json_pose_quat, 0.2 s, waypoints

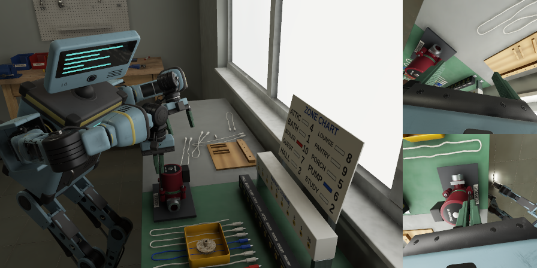R 484 -96 163, 0 0 -100, -80 -60 0, 4. L 446 192 199, 32 -15 -94, 42 91 0, 110. Base. Camera 997 -986 737, -33 85 -40, 94 35 -4
{"right": {"position": [0.484, -0.096, 0.163], "rotation": [0.001, 0.895, -0.447, 0.000], "gripper": 0.004}, "left": {"position": [0.446, 0.192, 0.199], "rotation": [0.173, 0.213, 0.961, -0.039], "gripper": 0.110}, "base": [0.000, 0.000, 0.000]}

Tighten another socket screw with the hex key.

{"right": {"position": [0.487, -0.095, 0.169], "rotation": [0.000, 0.718, -0.696, 0.000], "gripper": 0.000}, "left": {"position": [0.446, 0.191, 0.199], "rotation": [0.174, 0.209, 0.962, -0.041]}, "base": [0.000, 0.001, 0.000]}
